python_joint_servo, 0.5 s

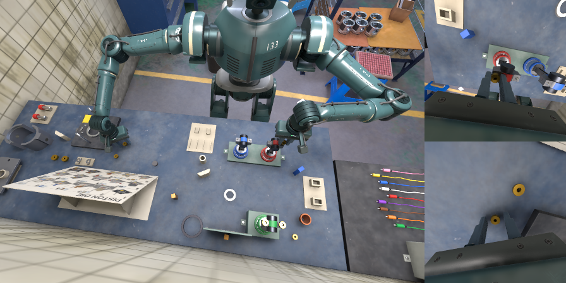R joints 60 84 -84 81 91 -67 -31, 367 -570 842, -1 0 -100, 46 -89 -1, 36. L joints 80 49 -77 126 89 -99 74, 353 165 999, -1 0 -100, -5 -100 0, 19. Torso joints 420. Base. Camera 692 -55 1697, -41 -8 -91, -12 99 -4
right.servo_j([1.045, 1.463, -1.458, 1.413, 1.582, -1.171, -0.535])
right.gripper.move(0.036)
left.servo_j([1.399, 0.850, -1.335, 2.198, 1.555, -1.725, 1.287])
left.gripper.move(0.019)
torso.move(0.420)
base.move(0.000, 0.000, 0.000)

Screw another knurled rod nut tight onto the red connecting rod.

right.servo_j([1.048, 1.467, -1.455, 1.416, 1.582, -1.177, -0.534])
left.servo_j([1.421, 0.854, -1.351, 2.200, 1.569, -1.716, 0.143])
left.gripper.move(0.015)
torso.move(0.418)
